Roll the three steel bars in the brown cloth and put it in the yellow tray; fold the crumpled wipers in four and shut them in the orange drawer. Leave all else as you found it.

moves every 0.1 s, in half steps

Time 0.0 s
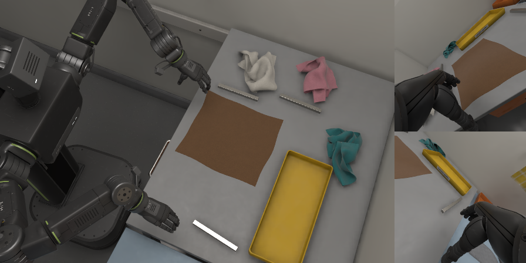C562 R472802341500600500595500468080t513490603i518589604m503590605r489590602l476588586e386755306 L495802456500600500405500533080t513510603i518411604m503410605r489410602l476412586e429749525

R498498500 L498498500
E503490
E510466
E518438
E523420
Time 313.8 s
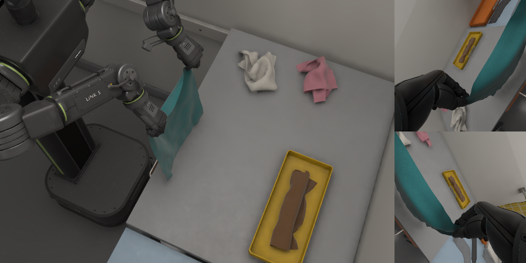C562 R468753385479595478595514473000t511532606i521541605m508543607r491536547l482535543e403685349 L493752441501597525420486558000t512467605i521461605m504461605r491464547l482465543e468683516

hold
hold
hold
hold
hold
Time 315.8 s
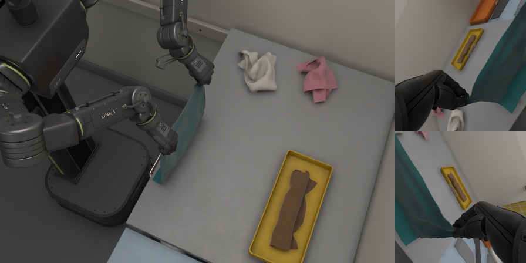C562 R475768379482596478595511472000t511532606i521541605m508543607r491536547l482535543e409692348 L502768437504597523420489559000t512467605i521461605m504461605r491464547l482465543e478696512

R531536485498500494500 L534536487496500495500
R533536485498498494500 L533536485e519536484
R533534485 L533536485497500497500e521546486
R533536485498500494500e522538498 L533536485497500497500e521546486
R533534483e521546492 L534534487497500497500
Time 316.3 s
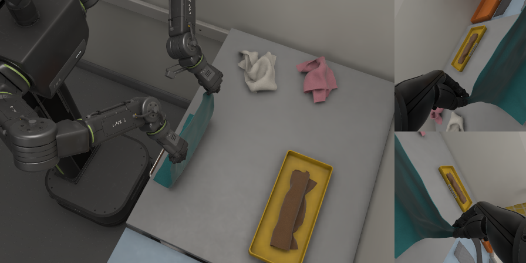C562 R483776375486596477596508472000t511532606i521541605m508543607r491536547l482535543e414697349 L510776433506598521419492559000t512467605i521461605m504461605r491464547l482465543e481703509

R533536485498500494500e522556490 L533534485496500495500
R533536483e521552492 L533534485
R533536483499500496500 L533536485496500495500
R533536483499500496500 L534536487
R533534485498500494500 L533536485
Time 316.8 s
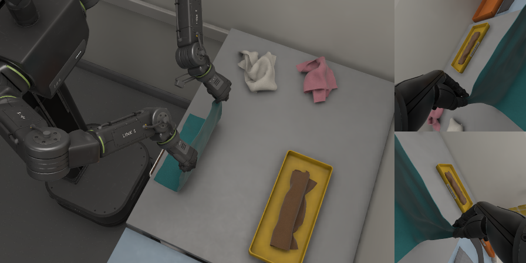C562 R490783372488596477596505472000t511532606i521541605m508543607r491536547l482535543e418706347 L517783430508598519419495559000t512467605i521461605m504461605r491464547l482465543e484709505

R534534487 L534536487497500497500
R534534487 L535534484496500495500
R533536485499500496500 L533534485
R535534484498500494500 L533534485
R535536484 L533534485497500497500
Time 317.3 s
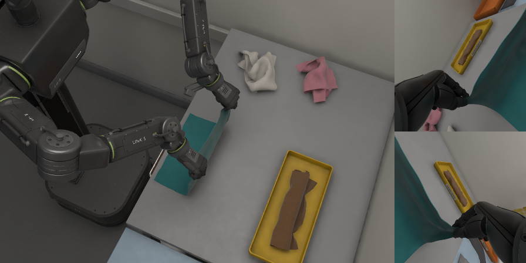C562 R497790369490597476596503472000t511532606i521541605m508543607r491536547l482535543e422712349 L524790427510598518419497559000t512467605i521461605m504461605r491464547l482465543e485714500

R533534485498500494500 L533534485497500497500
R527530486e514542505 L528528488
R520522490e508542500 L523522492499500496500
R510512493e503532497 L511514495
Re502516499
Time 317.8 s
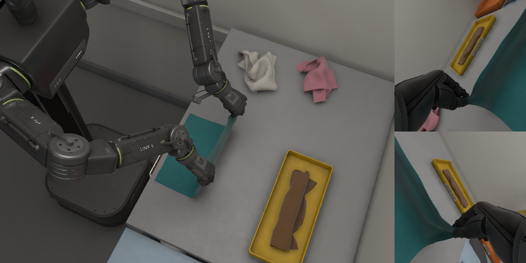C562 R503796366492597475596501472000t511532606i521541605m508543607r491536547l482535543e424719350 L530796425512598517419499559000t512467605i521461605m504461605r491464547l482465543e486719497

R499502498
R498500501
hold
hold
Re499516496
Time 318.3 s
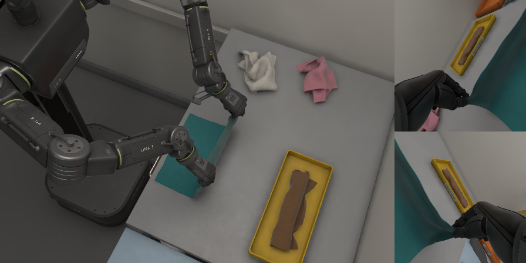C562 R503796366492597475596500472000t511532606i521541605m508543607r491536547l482535543e424720350 L530796424512598517419500559000t512467605i521461605m504461605r491464547l482465543e486719496

Re491546484 L498498501
Re485572475
Re478588475
R498500499e481594483
Re480598489
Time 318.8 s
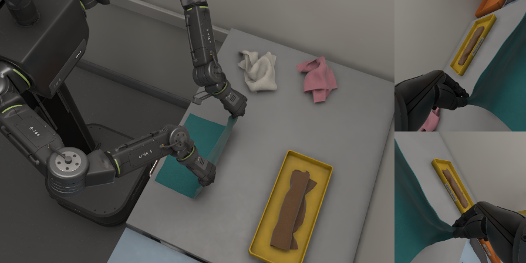C562 R504796366492597475596501472000t511532606i521541605m508543607r491536547l482535543e421732346 L530796424512598517419500559000t512467605i521461605m504461605r491464547l482465543e486719496

Re480596495
R492502500499500496500e481580497 L493500504499500498500
R484504502 L487504506497500497500
R475510507498500492500 L476508511494500493500
R466514512497500488500 L465514516493500491500e502524529
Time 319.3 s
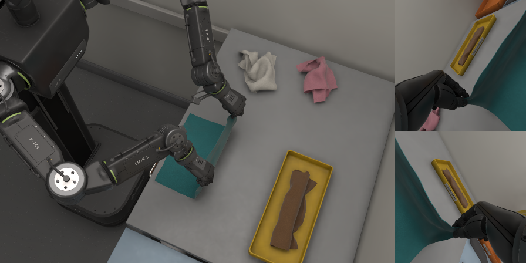C562 R503796366493597475596499472000t511532606i521541605m508543607r491536547l482535543e417745344 L529796425513598516419501559000t512467605i521461605m504461605r491464547l482465543e486719498

R459518518496500487500 L460518519493500490500e501530535
R455520519496500487500 L456520521493500490500
R453522519496500487500 L456520521490500488500
R453522517496500487500 L455522519490502488500
R455524519496500487500 L457524518490500488500
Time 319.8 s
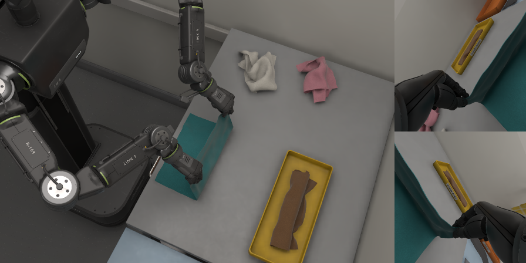C562 R494801369503596472595489472000t511532606i521541605m508543607r491536547l482535543e412749341 L521800428521597510420511559000t512467605i521461605m504461605r491464547l482465543e486725505

R459522516496500487500 L459524518490500488500
R461524515496500485500 L461524517490500488500
R463524515496500485500 L464524518490500488500
R463526515496500485500 L466524518492500488500
R465526516496500487500 L465524516492500488500e497528513
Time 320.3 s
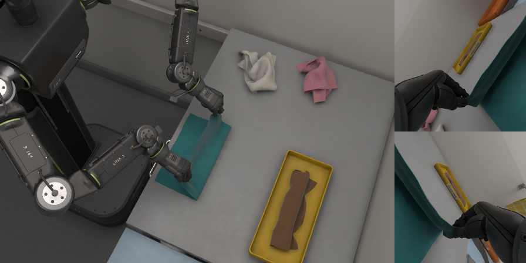C562 R487805372512594470594479473000t512532606i521541605m508543607r491536547l482535543e406754339 L514805431529596505421521558000t512467605i521461605m504462605r491464547l482465543e486731510

R464526514496500487500e483520498 L465526516492500488500e496528509
R464526514496500487500 L465526516490500488500
R464526514494500485500 L465528516490500488500
R466526513496500485500 L466526513490500488500
R469526517496498487500e471548508 L468526513490500488500
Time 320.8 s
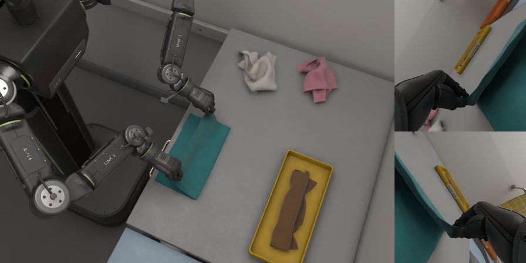C562 R481811375521592467591469473000t512532606i521541605m508543607r491536547l482535543e403759339 L508810434537593499423531556000t512467605i521461605m504462605r491464547l482465543e485737512

R473524514497500488500e452576515 L470526512493500490500
R472524510497500490500e447580519 L474524511493500491500e491542513
R472524506497502490500e453566517 L476524511493500491500e490544515
R474524505497500488500e462546513 L476522511493500491500e488544516
R477524508497500488500e470536512 L476522511493500491500e487542514
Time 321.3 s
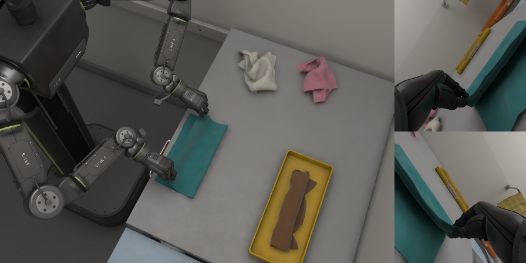C562 R476815377528590465589462474000t512532606i521541605m508543607r491536547l482535543e394771341 L503815436542590495425538554000t512467605i521461605m504462605r491464547l482465543e483745514

R477522508497500490500e472532512 L478524510496500493500e487542514
R477522508495500491500e473530514 L478524510496500493500e487544512
R477524508495500491500e473530514 L478524510493500491500e485542513
R477524508497500490500e473530514 L478522510493500491500e483540513
R479522508498500492500e475528513 L479520508494500493500e485536513
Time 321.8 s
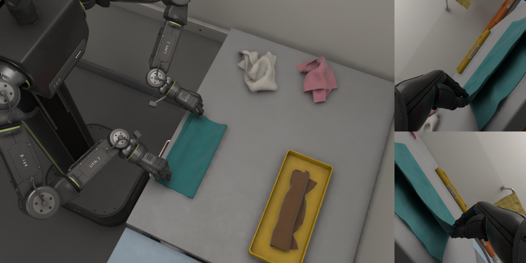C562 R473819378533587463587457475000t512532606i521541605m508543607r491536547l482535543e388777344 L500820438546588492427543553000t512467605i521461605m504462605r491464547l482465543e480753517

R483516507498500492500e477524513 L483516507496500495500e484532511
R489510505e482518511 Le488522508
R492506502e490510507 L492506502
L496502501
L498500501499502498500
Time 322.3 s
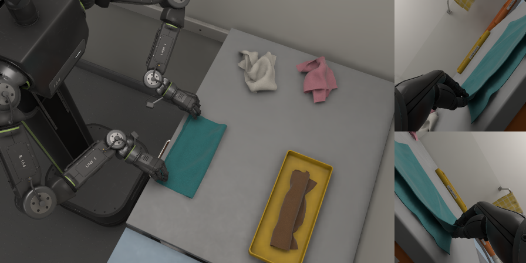C562 R471822379536585462585453475000t512532606i521541605m508543607r491536547l482535543e385780346 L498822439549587490428546552000t512467605i521461605m504462605r491464547l482465543e478757519

hold
hold
hold
R499500502 L496502501
R496504501499500498500e491512507 L496504501498500499500e493512504
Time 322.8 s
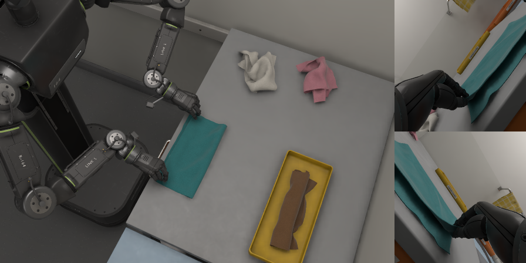C562 R471822379536585462585453475000t512532606i521541605m508543607r491536547l482535543e385780346 L498822439549586490429547553000t512467605i521461605m504462605r491464547l482465543e478757519

R497508503499500496500e486518510 L494508502497500497500e490520507
R494510502498500494500e481520514 L495510504e486526510
R494510502e483518513 L495510504496500495500e486524508
R494508502499500496500e483516513 L495508504e486522508
R496504501
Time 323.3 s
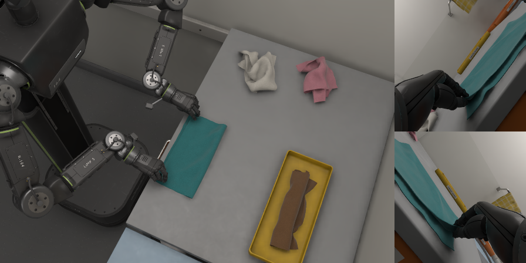C562 R470824379538584462584451476000t512532606i521541605m508543607r491536547l482535543e382783348 L497824439551585488430550552000t512467605i521461605m504462605r491464547l482465543e476761521

hold
L498500501
R498500501
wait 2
Rt502514496i498495498m497493496r500500501 Lt501490496i498503498m500503498
Rt501503498i500505500m499503498r500499503l500500502e495506505 Lt501500499i499494501m501493500r501502502l500500501e495508504
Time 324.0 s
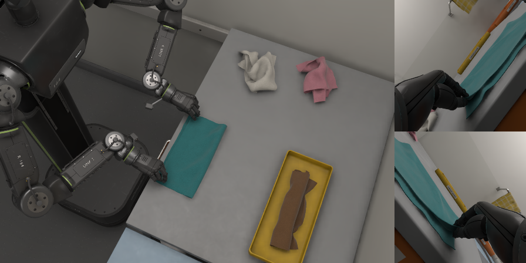C562 R470825379539584462583450476000t511532606i521541605m506543607r491536547l482535543e381784348 L497825439552585488430550552000t512467605i521460605m505461605r491464547l482465543e475762521

Rt501490499i500515501m499513499r500498507l501497504 Lt501511499i500484501m501482500r500501504l501502505
Rt501486498i500518500m499517498r500499504l501498506 Lt500515500i500482501m501480500r500501505l501502506
Rt501484499i499516500m499515499 Lt499516500i500483500m500482500r500501504
Rt500491499m499508499r500500502l500500503 Lt500509500i499491500m500491500r500500502l500500503
Ri499503500m500502500 Lt500503500m500497500r500500502
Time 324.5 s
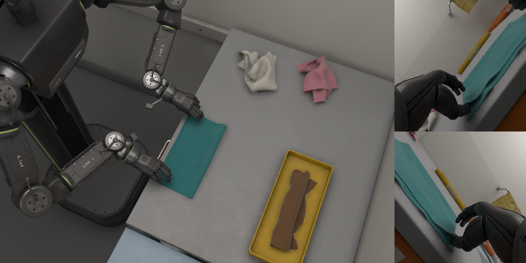C562 R470825379539584462583450476029t512519604i520561605m505561605r492534553l482533549e380785349 L497824439552585488430550552029t512481604i521440606m505439605r492466553l482467549e474763522

Lt500502500r500500502
Rr500500502l500500501 Ll500500501
hold
Lt500502500r500500501
Re493508506 Lt501503500e495508504
R496498501t501499501 L496498501
Re485514513 Le488514510
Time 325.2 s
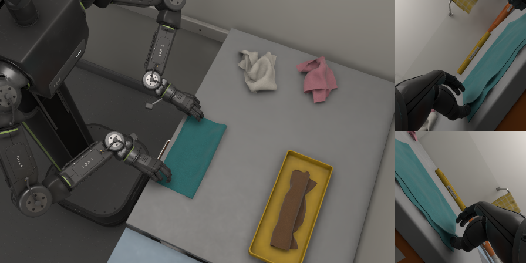C562 R470825379539584462583450476029t512518604i520561605m506561605r492534555l482533550e379786349 L497824439552585488430550552029t513482604i520439606m505439605r492466555l482467550e474764522

R492496502 L495496504
R492494502t500498500e482514511 L493496504t500502501e487514512
R488492503e482512511 L489492505e487512514
R487490504t500499500e480514512 L488492508t500500501e486514516
R483490507t500501500e480512510 L486488508t500499500e486510516
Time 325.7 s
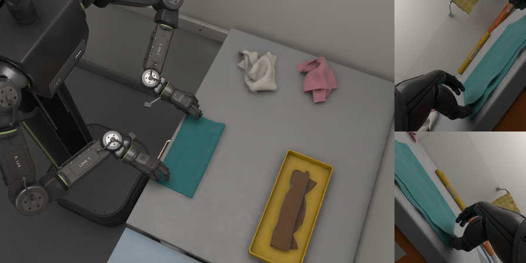C562 R468823380539584462583450476031t513517605i520561605m506561605r492534555l482533550e376788351 L495823440551585488430550552032t513484605i520439606m505439605r492466555l482467550e472766525

R483488505t500501500e480510510 L484488509e486510516
R481484505501500502500e479508508 L484482509501498502500e490504515
R480476503502500506500e483506505 L482476511504498505500t500499500
R480466503503500512500e487504506 L485466513507500510500
R482454503505502519500e493506506 L485454513513500515500
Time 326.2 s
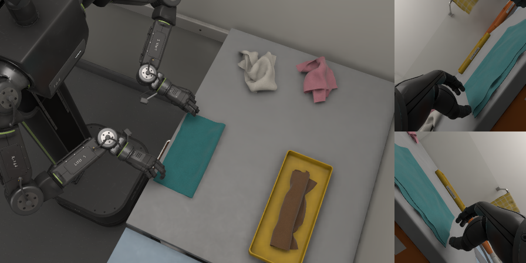C562 R465819381536586463585454475030t513518605i520561605m506561605r492534555l482533550e372790352 L492819442549587490428546552030t513482605i520439606m505439605r492466555l482467550e470766528

R483444505507500525500e490522530 L487444512516500520500
R485436506508500529500e474562592 L487438512520500526500
R485438504508498529500e464588653 L489440511517500524500
R485450500506500523500e466590690 L489450511516500520500
R483468492503502518500e478566668 L492464508510500514500
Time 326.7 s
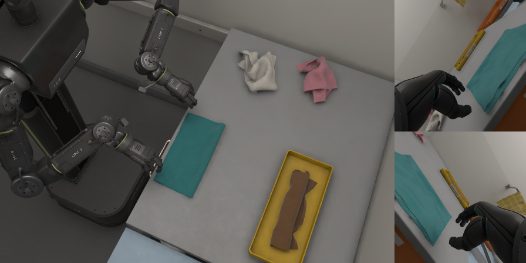C562 R463809382521592468592470474030t513518605i520561605m506560605r492534555l482533550e368800370 L490810444536593499423531556030t513482605i520439606m505439605r492466555l482467550e473758530

Re488536613 L495480504507500509500
L498490501
L498496499
hold
hold
R496500501500500500500
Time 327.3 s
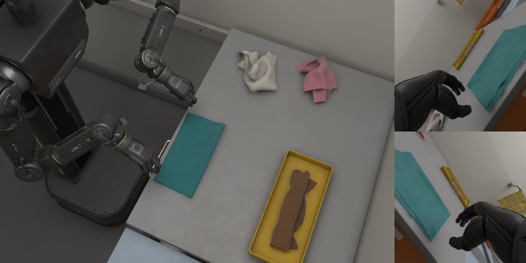C562 R461807381517593468593474473030t513518605i520561605m506560605r492534555l482533550e366805384 L490807445533595502422526557030t513482605i520439606m505439605r492466555l482467550e474756530

R495502505502500499500t500501500i500499500m500499500 L499498498501504502500t499505500i500495500m500495500
R491506511503498497500e484504517 L504496491501510504500t499510500i500490500m500490500
R484514523506498492500e468504528 L510490483503518510500
R475522538507496490500 L515486473504528513500
R470528548510496485500 L522482467505534517500
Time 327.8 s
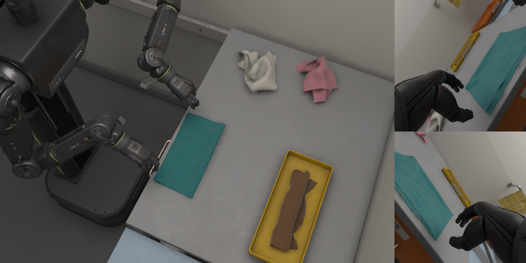C562 R459809384520593470592472473028t513519605i520560605m505560605r492534555l482533550e362805388 L491807443529596501426522563048t512491605i520430606m505430605r492466555l482467550e474754531

R467532555512494484500 L522482461503540520500
R467536555512494484500 L526482458503540520500
R469540552512494484500 L525482456503542520500
R472544549512496484500 L525484454503542520500
R476548548510496485500 L524486452503542518500
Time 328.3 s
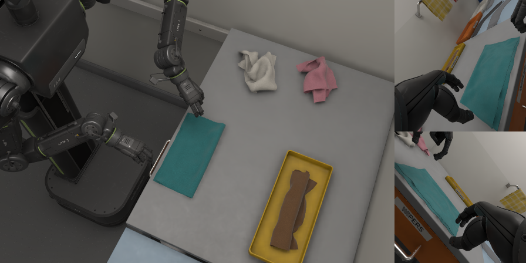C562 R454816395530593478590465474028t513519605i520560605m505560605r492534555l482533550e349804393 L495804435516599498444510582050t512492605i520430606m505429605r492466555l482467550e478747529

R481554545508498485500 L523488450504544513500
R485562542505498486500 L522490446503544512500e526464453
R488566539505498486500 L522492444505544509500e528464443
R492570538503498487500e475492523 L524494444505544509500e526466437
R493570535502500485500e486494516 L522496444505544509500e523472433
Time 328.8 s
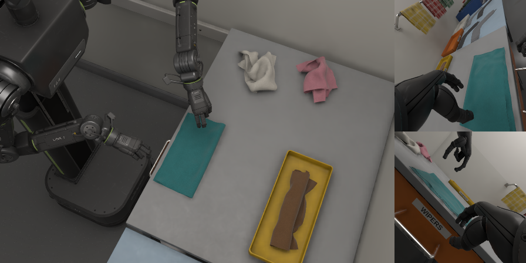C562 R452828403539590482586457473028t513519605i520560605m505560605r492534555l482533550e341802399 L500803424506600498470503595050t512492605i520430606m505429605r492466555l482467550e483740519

R496570532502500485500e495498505 L522496444505544509500
R497566528503500487500e503500495 L520498445502544508500
R501562525503498489500e511504487 L520498445502544506500
R505558517e519506486 L519502447501546504500
R509552510e523508492 L517504448501546502500
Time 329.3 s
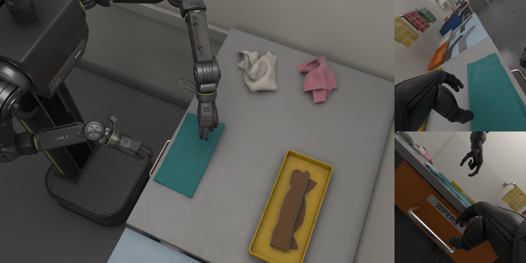C562 R452841408547587483583450473028t513519605i520560605m505560605r492534555l482533550e341802399 L504803414501600500499500600050t512492605i520430606m505429605r492466555l482467550e486739506

R513546503e526508491 L515506450501544502500
R516540498502500499500e530508481 L514508453500544500500
R515534496e531508477 L513508459500540500500
R513528494e526506482 L509508466500534500500
R509520495e518504491 L506504476498524499500
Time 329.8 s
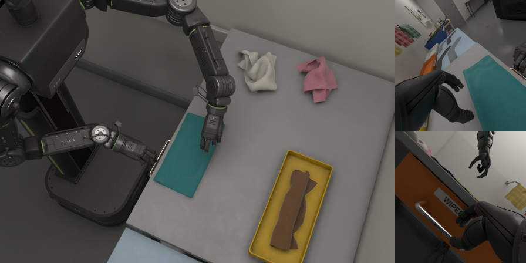C562 R456849408547587484582450473028t513519605i520560605m505560605r492534555l482533550e347804396 L508804405500600501527499596050t512492605i520430606m505429605r492466555l482467550e485745492

Re511502495
hold
R499500502
hold
hold
R500502500
